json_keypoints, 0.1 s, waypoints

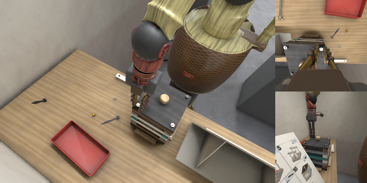R 563 -65 194, -1 0 -100, 18 -98 0, 19. Base. Camera 813 66 695, -48 -27 -83, -60 80 8
{"arm": {"points": [563.3, -64.7, 313.6, 559.2, -45.7, 193.5, 566.1, -84.5, 193.6]}, "base": [0.0, 0.0, 0.000]}

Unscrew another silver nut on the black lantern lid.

{"arm": {"points": [564.0, -64.6, 313.5, 570.2, -46.8, 193.3, 556.1, -83.6, 193.6]}}
